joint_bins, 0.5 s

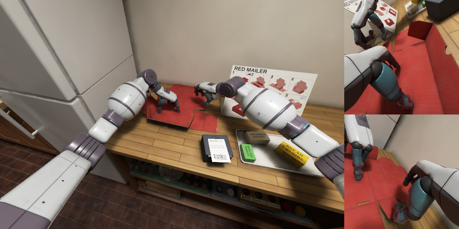R joints 71 45 -51 91 55 -44 8, 862 -202 70, 25 13 -96, 84 46 28, 35, tips 23 20 139, 23 96 141, 9 54 93. L joints 74 14 -39 68 70 -83 -57, 814 -2 21, 1 0 -100, -3 100 0, 71, tips 22 5 154, 20 -119 156, 9 -56 79. Torso joints 486. Base. Head -2 44. Camera 190 -1 594, 72 -2 -70, -3 -100 0

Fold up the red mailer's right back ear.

129 127 119 113 139 121 116 75 128 128 128 128 128 128 128 128 128 128 128 128 128 128 128 128 121 128 128 128 128 128 128 128 128 128 128 128 128 128 128 128
